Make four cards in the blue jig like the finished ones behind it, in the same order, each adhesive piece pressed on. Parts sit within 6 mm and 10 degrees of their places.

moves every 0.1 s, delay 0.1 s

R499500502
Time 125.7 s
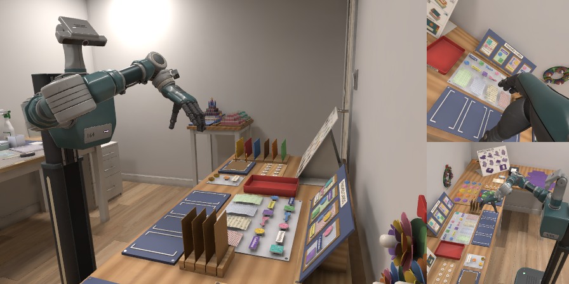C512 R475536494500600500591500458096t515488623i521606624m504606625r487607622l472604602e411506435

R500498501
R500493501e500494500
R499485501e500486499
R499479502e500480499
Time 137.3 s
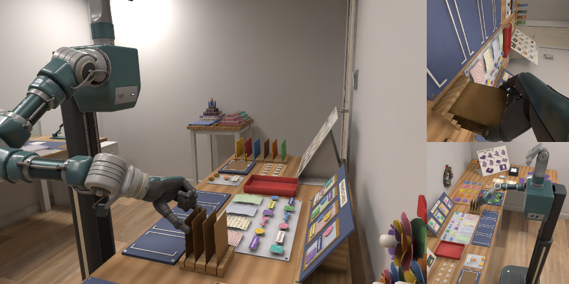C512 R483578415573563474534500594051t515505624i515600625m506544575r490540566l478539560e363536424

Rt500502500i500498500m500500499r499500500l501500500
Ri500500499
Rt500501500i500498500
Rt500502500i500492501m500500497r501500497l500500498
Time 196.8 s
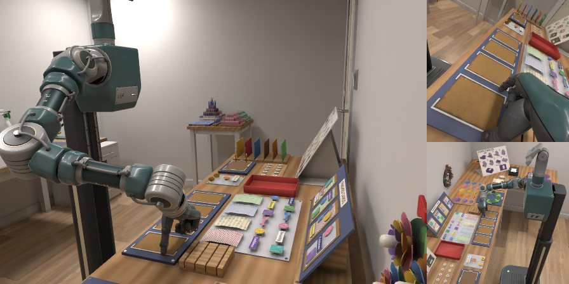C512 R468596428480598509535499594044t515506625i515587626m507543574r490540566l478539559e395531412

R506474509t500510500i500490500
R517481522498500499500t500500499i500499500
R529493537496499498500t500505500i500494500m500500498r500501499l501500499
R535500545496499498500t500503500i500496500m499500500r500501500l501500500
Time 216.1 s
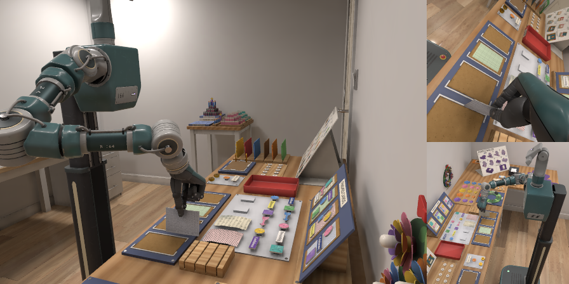C512 R468584435491598485544518588000t515538625i517549625m506544566r490541559l478541553e388519406

R465501473500503501500
R469501476500502501500
R475500481500502500500
R485500489
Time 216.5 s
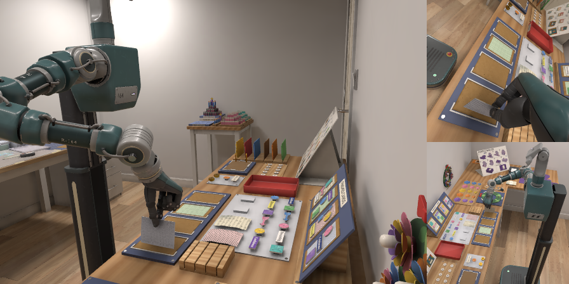C512 R456584424490598485548518586000t515539624i517550625m506544566r490542558l478541553e377505403

R494499497
hold
hold
R502505506
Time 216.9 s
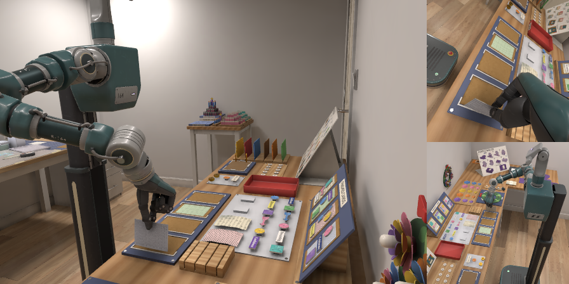C512 R455584424490598485548518586000t515539624i517550625m506544566r490542558l478541553e376503403

R504509511t502507498
R506509513t502506498i501497499r500500501l500500501
R506506514m500500501l500499501
R505507514t501505498i500498499m500500502r500499502l501499502
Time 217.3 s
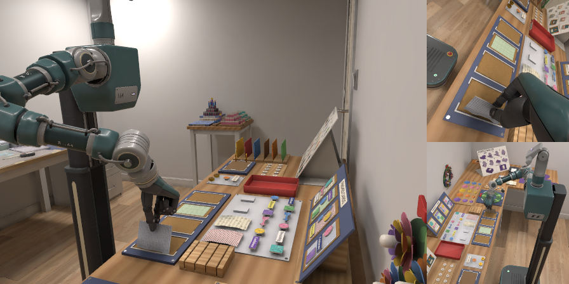C512 R458587429490598485547518586000t515538624i517550625m506544566r490542559l478541553e378509404

R504508513t501505499
R503509511m500500502r500500502
R503510509i500499500r500500501l500500501
R502510508r500500501
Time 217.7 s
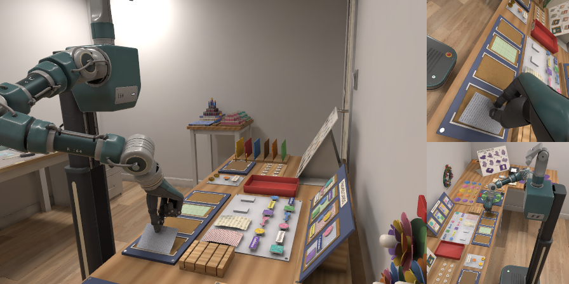C512 R459591433490598485547518586000t515538625i517549625m506544569r490541561l479540555e379514405

R502510506m500500501l500500501
R501509505
R500508503
R500506502r500500501
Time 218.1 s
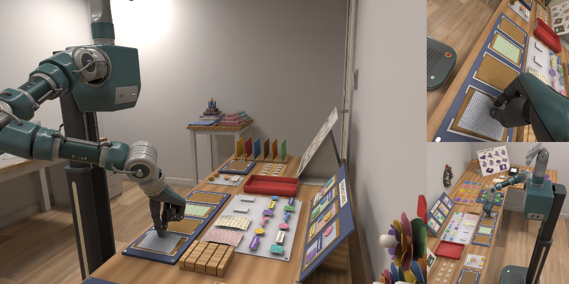C512 R460596435490598485547518586000t515539625i517551626m506544569r490541561l478540556e380517406

R500504502
hold
hold
hold
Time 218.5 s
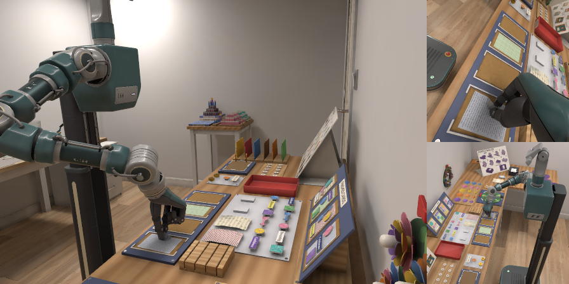C512 R460597435490598485547518586000t515539625i517551626m506544569r490541562l478540556e381518407

R499499502500498500500
R499499503501496500500
R499500501506497496500
R498500498512499493500
R497500496514500492500
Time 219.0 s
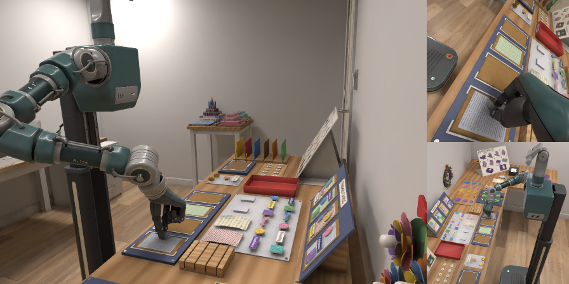C512 R460597435494599492545510589000t515539625i517551626m506544570r490541562l478540556e379518407

R497501497514500492500
R498504498509500494500e496502502
R500506500
hold
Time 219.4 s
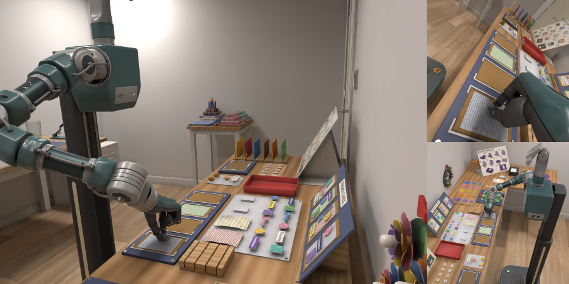C512 R459598434503600509545491589000t516539625i517551626m506544570r490541562l478540556e377518407

R500503502t500504499
hold
Rt499503499
Rt500501500i500499500
R500504502t500499500i500501500
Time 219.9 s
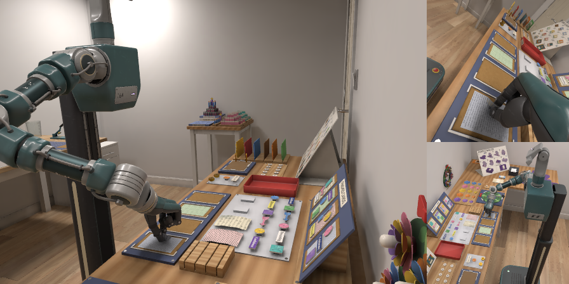C512 R459598434503600509545491589000t516539625i517551626m506544570r490541562l478540556e377518407

Rt500498500
Rt500498500i500502500
Rt500497500i499504500
R499504501t500493500i499511501m500500501l500500501
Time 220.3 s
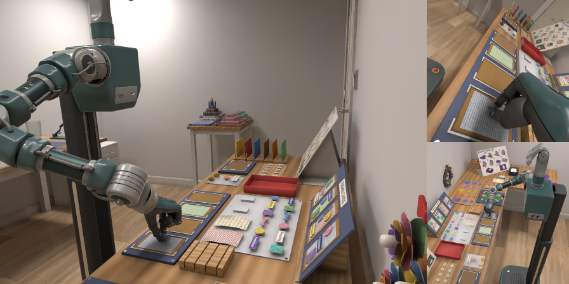C512 R460598435503600509545491589000t516538624i517551625m506544570r490541562l478540556e377518407

Rt499489500i498517499m500500503r500500502l500500502
Rt499487500i498517498m500500503r500499503
Rt498486502i499506498m500500503
Rt498487502i500499500l500500501
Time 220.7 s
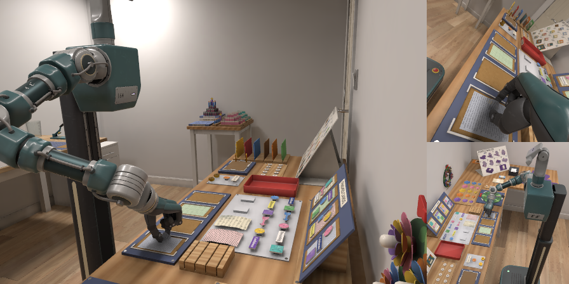C512 R460598435503600509545491589008t516532623i515567625m506544573r490540565l478540558e377518408

R499502501t498480502i500504501r500500501
R499500501t499474500i500511500m500500501
R500494502t499473499i500512500
R502482503499500501500t500478498l501499501
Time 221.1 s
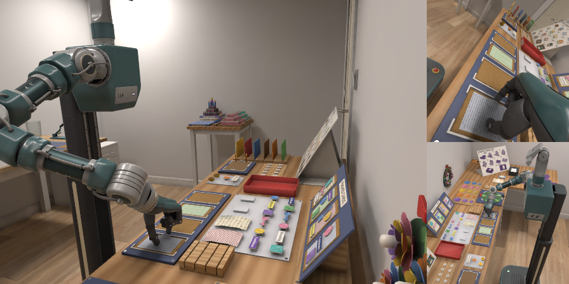C512 R460597435503600508545491589036t515508624i515575625m506544574r490540566l478540559e377518407

R512476507498499501500t500499500
R529485516496498502500t501512502
R544496524494497503500t501514502
R551501526493497503500t500509501
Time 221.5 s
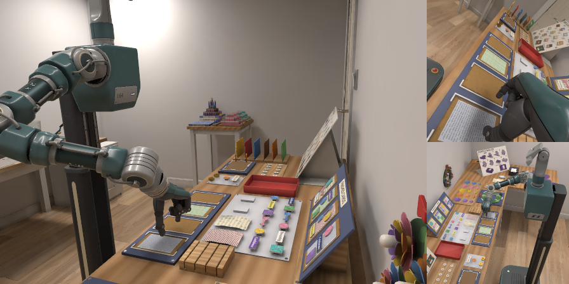C512 R470591440500600503542498591034t515511625i515578625m506544574r490540566l479539559e386523408

R551502526493497503500
R549503525493497503500t500502500
R548503525493497503500
R548502526493497503500
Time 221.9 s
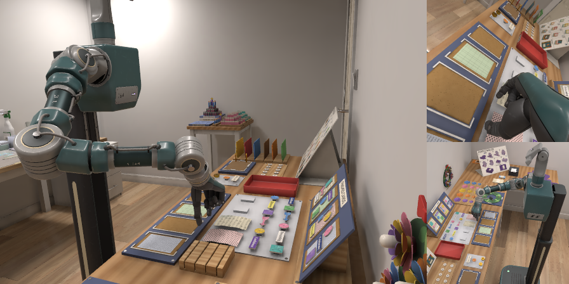C512 R492593451495600492538509592030t515516625i515578625m506544574r490540566l479539559e409535416

R545502524494497503500
R537502520495497502500
R525501514496498501500
R511500507
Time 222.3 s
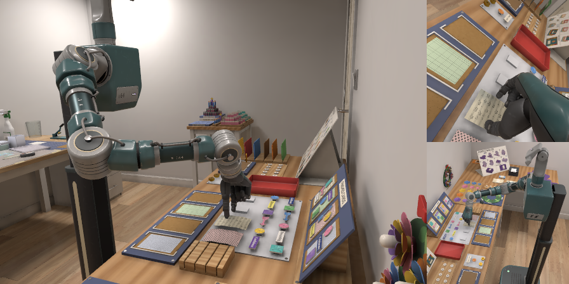C512 R508594460492598484534518593030t515516625i515578625m506544574r490540566l479539559e428537425

hold
hold
hold
R500505502
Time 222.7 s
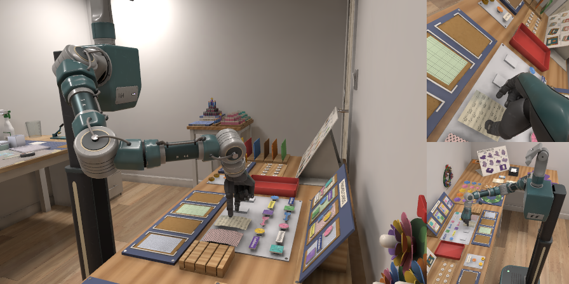C512 R509594460493598484534518592030t515516625i515578625m506544574r490540566l479539559e428537425

R501511502
R500512501
R499508501
R498504499
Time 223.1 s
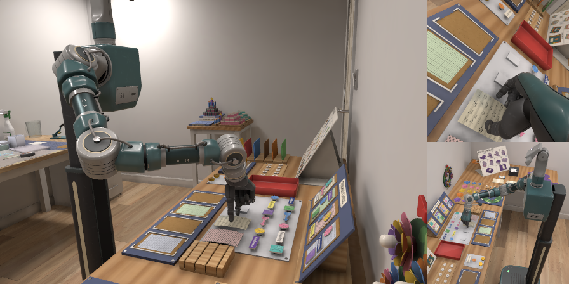C512 R509598460493598484534518592030t515516625i515578625m506544574r490540566l479539559e429539427

R497501497
R498498498
R499496500
R499495500
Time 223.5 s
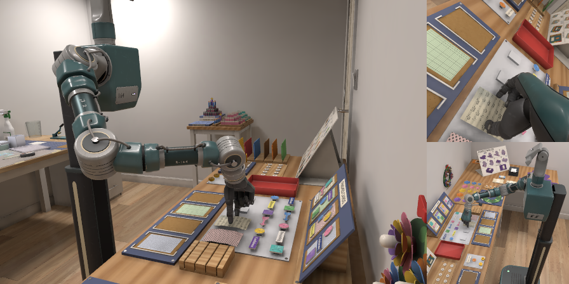C512 R508598459493598484534518592030t515516625i515578625m506544574r490540566l479539559e428538426

R499494499i500499500
R498494499
R498495498t500503500i500499500
R498497498t500504500i500496500m500500499
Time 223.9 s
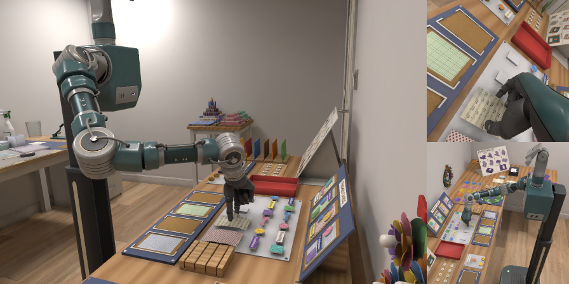C512 R508596458493598484534518592029t515516625i515578625m506544574r490540566l479539559e427538425

R499499499t500506499i500494499m500500497r500500497l500500498
Rt500502500i500498500m500500501r500500501l501500500
Rt500504500i500496500m500500501r500500501l500500501
R499501502i500496500
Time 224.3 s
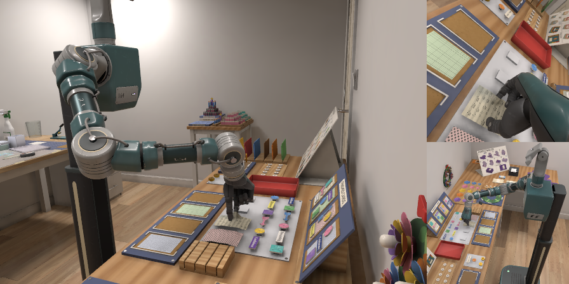C512 R508596457493598484534518592021t515522624i515573625m506543574r490540566l479539560e427537425

Rt500504500i500493500
R500501503t500504500i500496500
R501500504t500504500i500496500
R501500504t500504500i500496500
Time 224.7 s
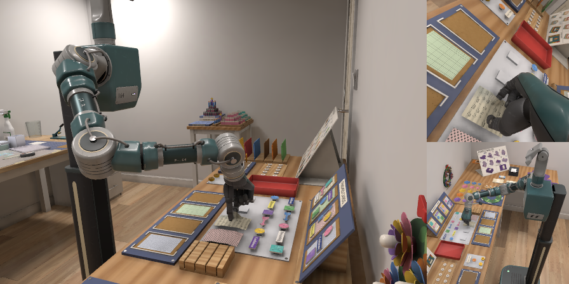C512 R508596458493598484534518592015t516526625i515568625m506543574r490540566l478539560e428538425

R501500504t500505500i500496500
R501500504t499505500i500496500
R501500504t499505500i500495500
R501500504t500505500i500495500
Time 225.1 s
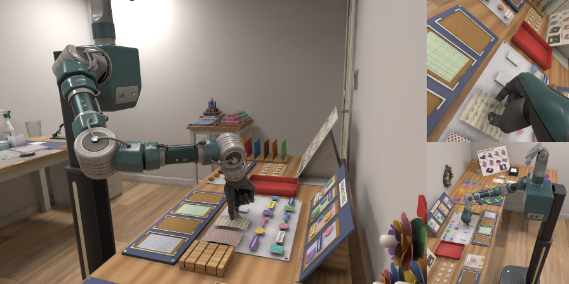C512 R509596459493598484534518592006t515532625i515563625m506544574r490540566l478539560e428538426

R500500504t500505500i500495500
Rt500505500i501495500
Rt500505500i501495500
Rt500505500i501495500
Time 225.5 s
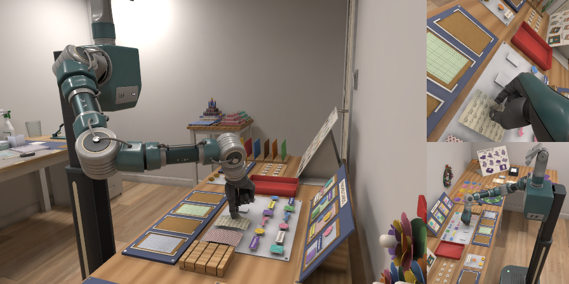C512 R509596460493598484534518592000t515538625i516556626m506544574r490540566l478539560e428538426

Rt500505500i500495500
Rt500503499i500497499
Rt500507497i501493497m500500498r500500498l500500498
Ri501493497m500500497r500500497l501500497
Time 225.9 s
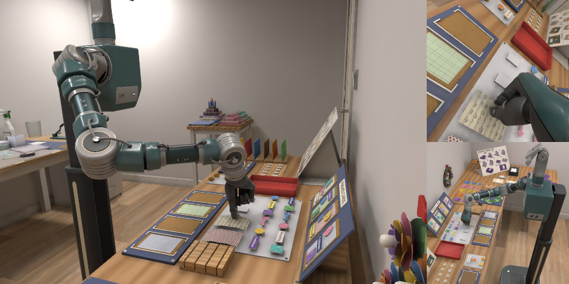C512 R509596460493598484534518592000t515540625i517552626m506544573r490540566l478539559e428538426

Rt501510497i501494498m500500497r500500497
R499498501t501510498m500500497r500500497l501501497
R499496500m500500497r500500497
R499494499m500500497r500500497l500500498
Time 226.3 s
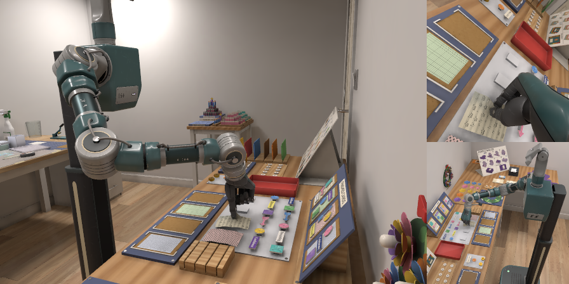C512 R509596460493598484534518592000t515540625i517551625m506544569r490540562l479540555e428538426

R499491499m500500497r500501497l500500498
R498488498
R497485495
R495482492m500501499r499501499l500501499
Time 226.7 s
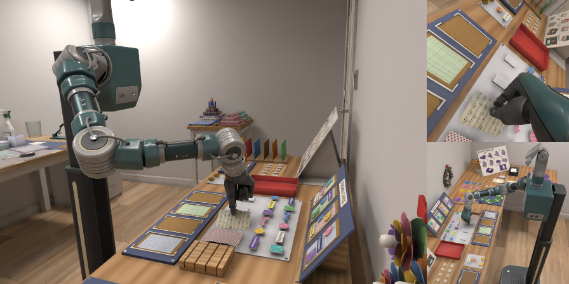C512 R508591458493598484534518592000t515540625i517551625m506544566r490541559l479540554e428536424

R493477494
R490476500500501500500
R485484517500502500500
R481495534500504501500
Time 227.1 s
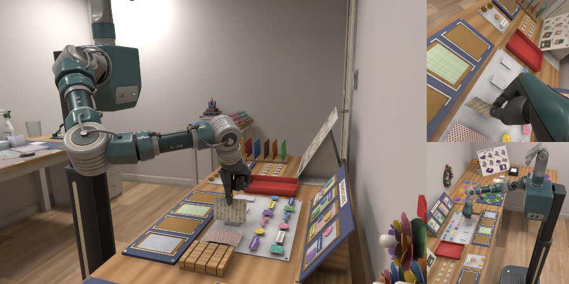C512 R503583461493598484536518592000t515540625i517551625m506545566r490542558l478541553e424534421

R479500542500504501500
R480501543500504500500
R480501543500504500500e493508503
R479501542500504500500
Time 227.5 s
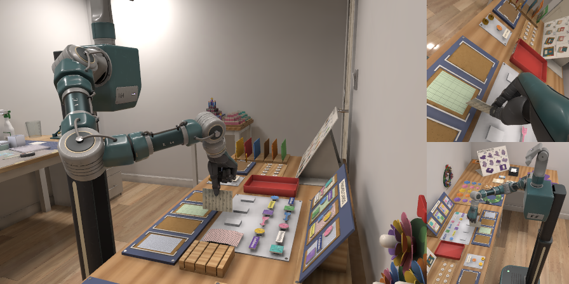C512 R494583476491598484541518589000t515540625i517551625m506545566r490542558l478541553e421538422

R479501542500504500500
R479501541500504500500
R482501537500504500500
R486501530500503500500
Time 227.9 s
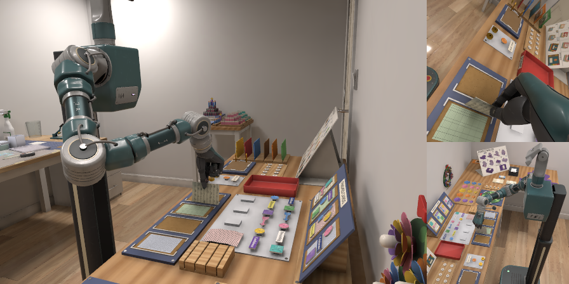C512 R484583494491598484547518586000t515540625i517551625m506545566r490542558l478541553e419543426

R492500517
R497500506
hold
hold
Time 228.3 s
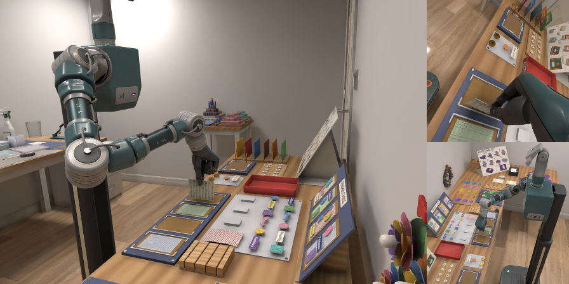C512 R483584496490598484547518586000t515540625i517551625m506545566r490542558l478541553e419544428

hold
Rt502510497i501496499
R501502503i500497499
R503506508t501508497r500500501l501500501
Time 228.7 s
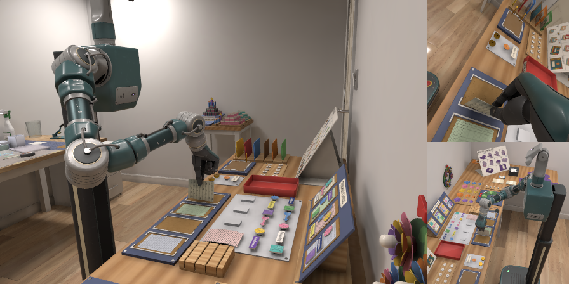C512 R483584497490598484547518586000t515541625i516552626m506545566r490542558l478541553e420545428

R505509512m500499501
R505508514t501506498i501496499m500499502r500500502
R505506514l500499501
R505507513i500497499m500500502l500499501
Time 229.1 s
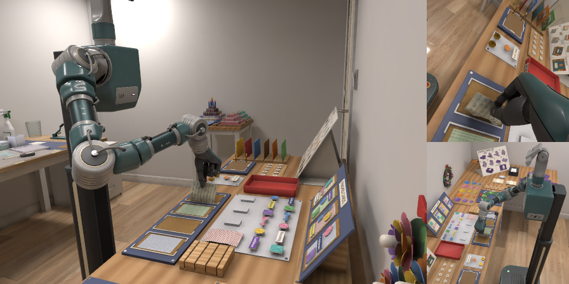C512 R485587502490598484547519586000t515541625i517553626m506544567r490542560l479541554e422547432

R504509511r500499501l500499501
R503510510l501500501
R502510509t501505498m500500501r500500501
R502511507
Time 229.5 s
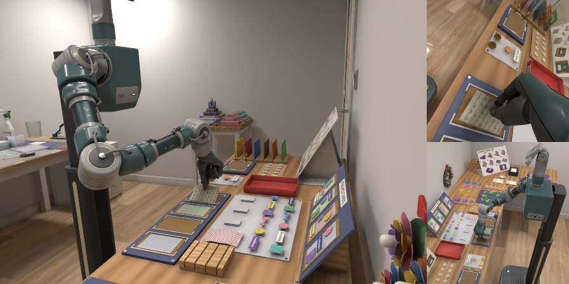C512 R487592506490598484547519586000t515541625i516552626m506544569r490541561l479540555e424549436

R501510505m500500501r500500501l500500501
R500509504i500498499
R500507503
R500505502
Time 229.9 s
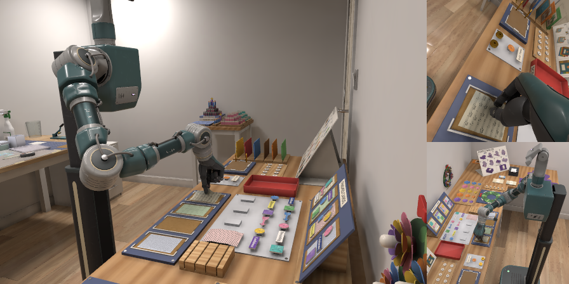C512 R487596507490598484547518586000t515540625i517551626m506544570r490541562l478540556e424550437

hold
hold
hold
R499500501500499500500
R499500501501498499500
